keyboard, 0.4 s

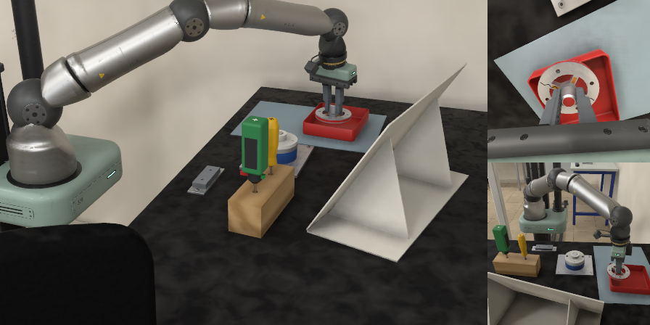R 229 636 1636, 8 99 11, -80 0 61, 21. Camera 1441, 0 44 90, 100 0 0

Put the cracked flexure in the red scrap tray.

> d3 f29 w30 x21
